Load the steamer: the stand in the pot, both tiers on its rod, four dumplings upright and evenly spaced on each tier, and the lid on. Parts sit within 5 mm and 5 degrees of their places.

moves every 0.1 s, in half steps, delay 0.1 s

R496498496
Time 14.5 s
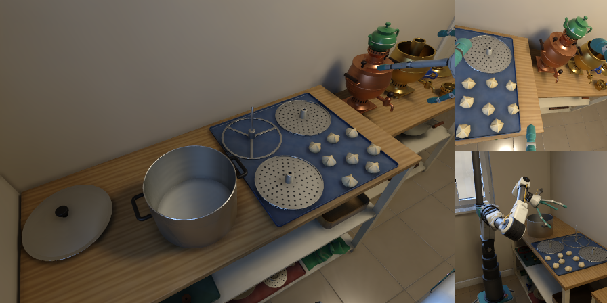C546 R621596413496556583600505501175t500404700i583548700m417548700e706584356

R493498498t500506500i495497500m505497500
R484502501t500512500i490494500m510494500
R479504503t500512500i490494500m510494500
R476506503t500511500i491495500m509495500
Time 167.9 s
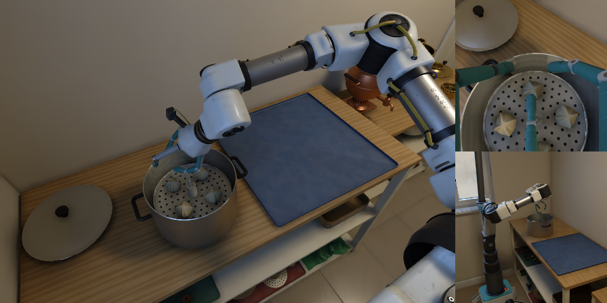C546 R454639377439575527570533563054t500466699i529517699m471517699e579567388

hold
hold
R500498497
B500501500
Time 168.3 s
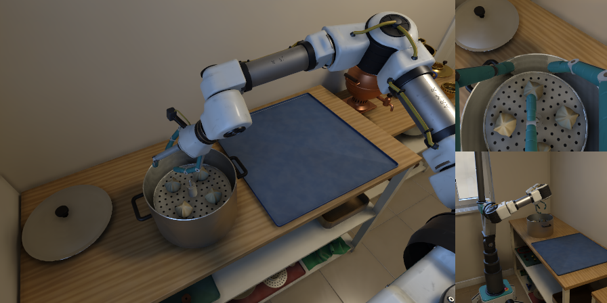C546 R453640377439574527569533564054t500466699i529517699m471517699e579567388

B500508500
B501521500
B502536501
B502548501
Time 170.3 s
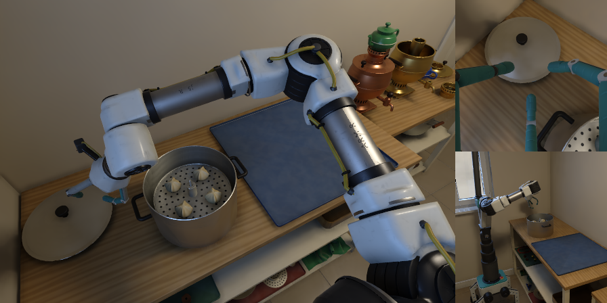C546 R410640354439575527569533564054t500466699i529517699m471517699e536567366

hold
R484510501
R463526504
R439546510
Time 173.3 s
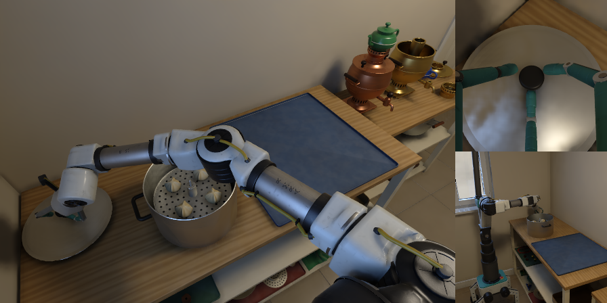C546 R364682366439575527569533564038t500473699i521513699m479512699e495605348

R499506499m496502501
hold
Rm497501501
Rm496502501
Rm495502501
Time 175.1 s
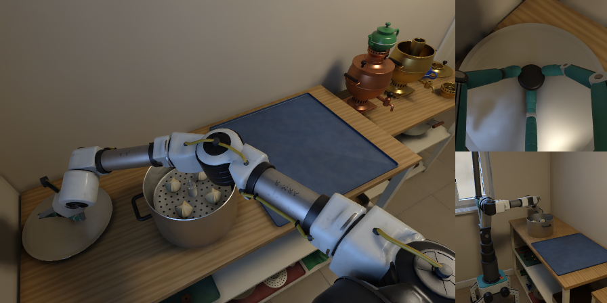C546 R364684366439574527569533564029t500478699i519512700m485509698e494606348

R506408497t500516496i479486492m518489494
R516380499t500517495i477483491m521488492
R533364500500500500500t500519494i476481489m525487490
R550362501499500499500t500520494i475480489m526486489e548412535
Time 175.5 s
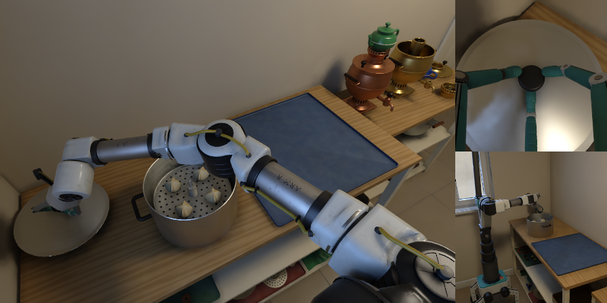C546 R365670366439574527569533564028t500479699i518513700m485508699e498597351

R564362502
R572366502i474480488m525487489
R579372504500500497500
R588380504499500496500
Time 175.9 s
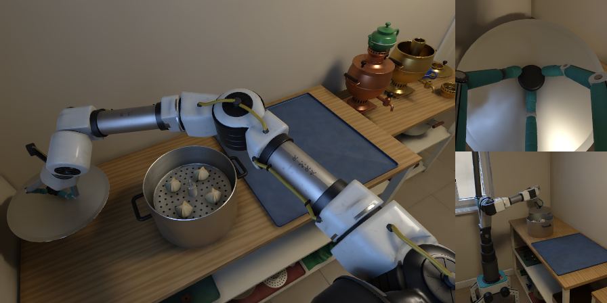C546 R373652367439575527569533564028t500479699i519512700m486509699e505585356

R602396505
R616414505
R630442506499500499500
R638466506497500497500i475480489m525487489
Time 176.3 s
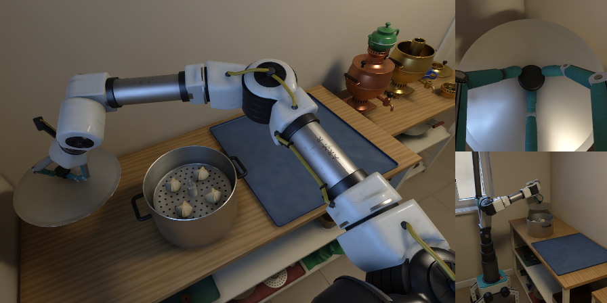C546 R388635368440576527570532564028t500479699i519512699m486509699e520574362

R644486507
R647498507e636490533
R647506507
R646506505500500497500
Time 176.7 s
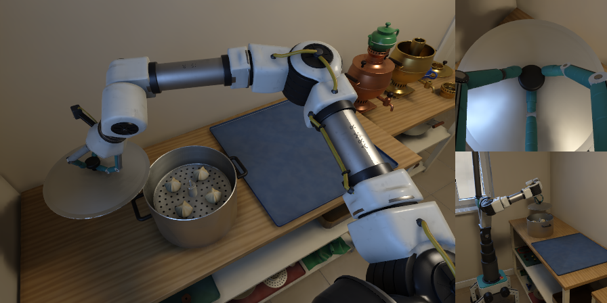C546 R410631370441576526570533564028t500479699i519512700m486509699e541570368

R646508505499500496500
R646508505
R646508505e644516498
R644506504
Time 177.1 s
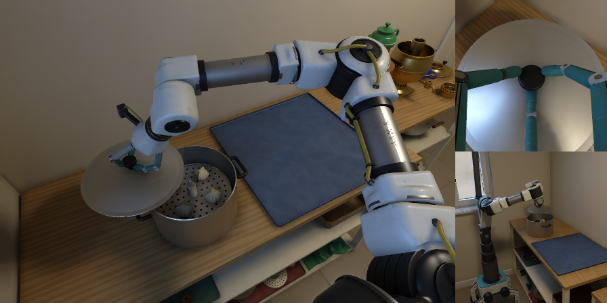C546 R434633371442577526570532564028t500479699i519512700m486509699e563571371

R641506504499500496500
R633506503
R612504504i475479488m525487489
R585502501
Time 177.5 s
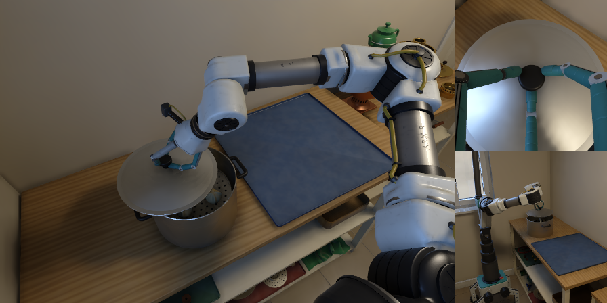C546 R457635373442578525570532564027t500479699i519512700m486509699e586574369

R552500498
hold
hold
hold
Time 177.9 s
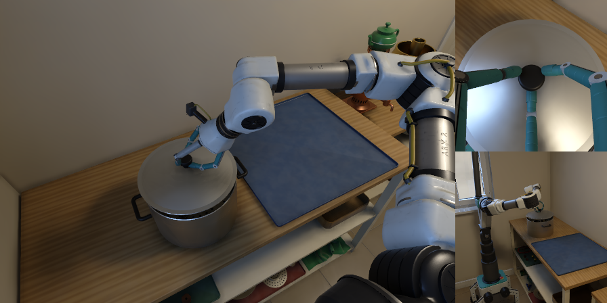C546 R468635373443578525571531563027t500479699i519511700m486509699e597578366

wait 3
R499494496
hold
hold
R497510497
R496524496e503506500
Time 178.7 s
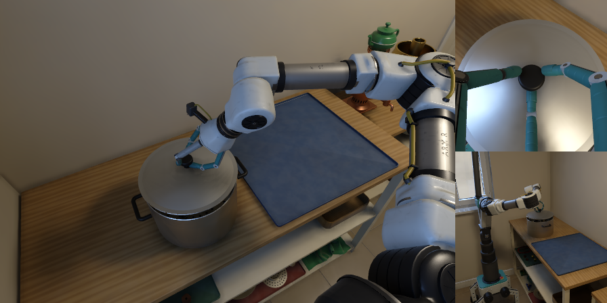C546 R468635373443578525571531563027t500479699i519511700m486509699e597578366

R497530494
R499528496501500499500
R500524494
R499520496
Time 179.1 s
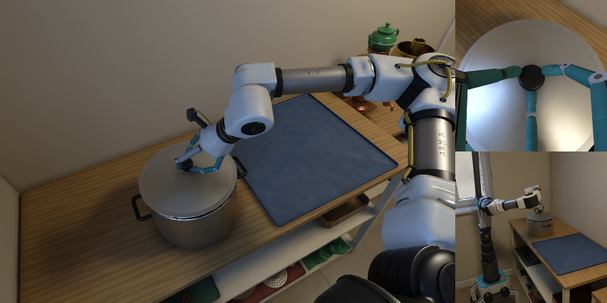C546 R468640373443578525571531563027t500479699i519511700m486509699e596578367

R499512496
hold
hold
hold
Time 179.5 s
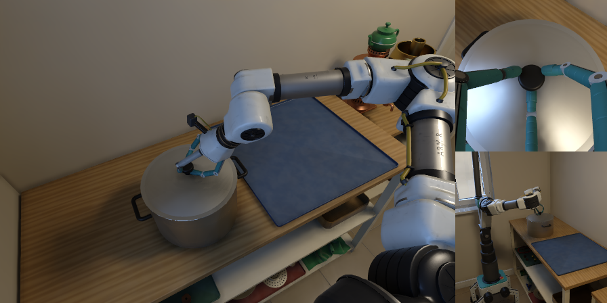C546 R468643373444579525571530564027t500479699i519511700m486509699e596579367

hold
R500498497t500510497i487489495m513494495
Rt500499500i500500501m500500501
Ri501500500m499500500
Rt500499500i501500500m499501500
Rt500498500i501500499m499501499
Rt500498500i502501500m498501500
Rt500492500i507504500m489506500
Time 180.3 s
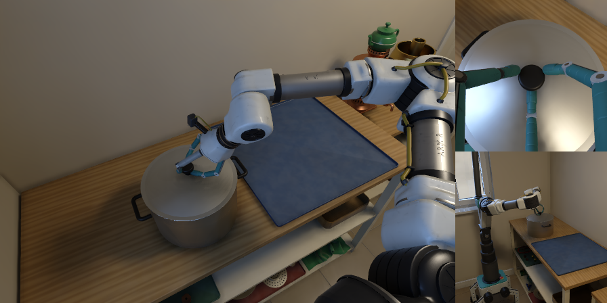C546 R468643373444579525571530564034t500475699i522513700m484511699e596579367

Rt500491500i507504500m488506500
Rt500494501
Rt500498500m493503500
Rm494503501
Rm493503502
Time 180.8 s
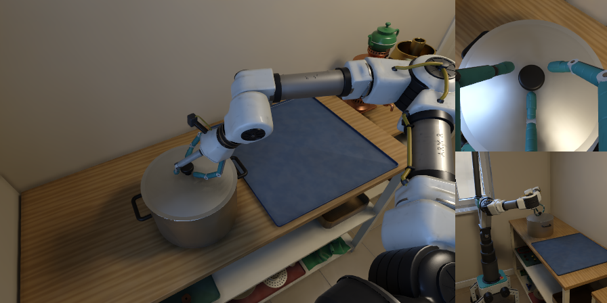C546 R468643373444579525571530564051t500467699i529517700m475515698e596579367

R503488494t500499501i501500500m492504502
R512466492t500499501m491505502
R523434487m491505501
R533400480t500500499m497502500
R539380478m503499499e544468471
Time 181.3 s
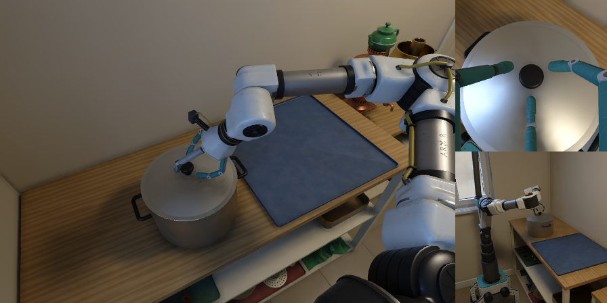C546 R469639373444579525571530563059t500465700i530517700m466519700e598578366

R538368479m504498500
R532378482
R523398484m502499500
R516430488
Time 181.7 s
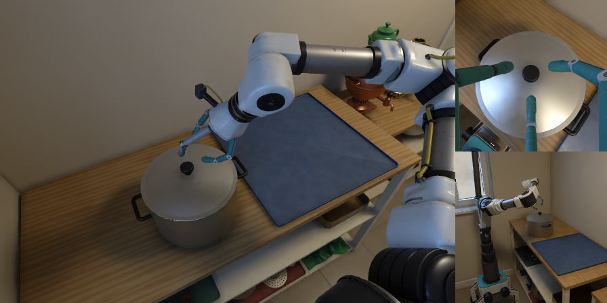C546 R475620370443578526571530564057t500466699i530517700m469518700e603573362

R509460492
hold
hold
hold
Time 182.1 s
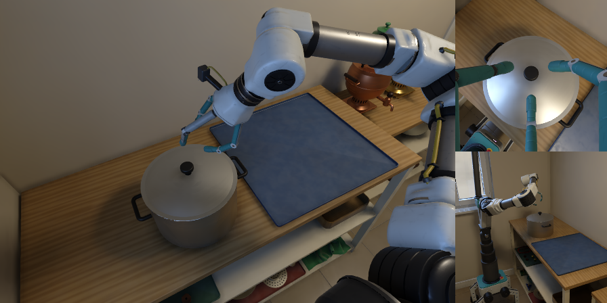C546 R478611369444579525571530564056t500466699i530517700m470518700e604571361

R499496496
hold
hold
hold
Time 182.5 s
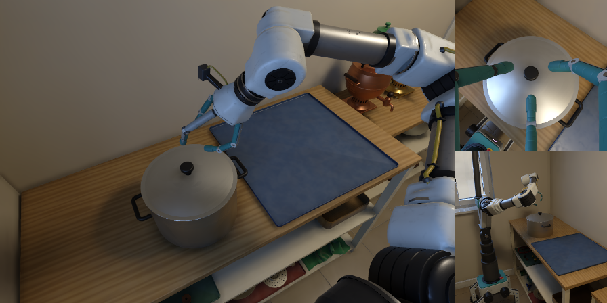C546 R478611369444579525571530563056t500466699i530517700m470518700e604571360

hold
hold
hold
hold
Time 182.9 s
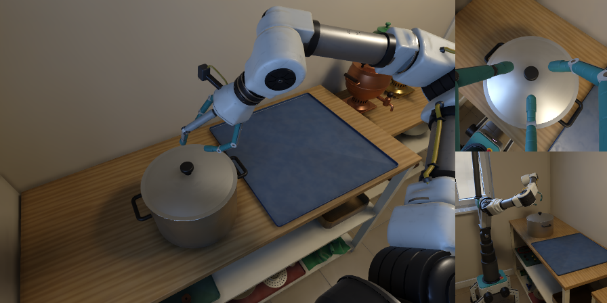C546 R478611369444579525571530564056t500466699i530517700m470518700e604571360

done
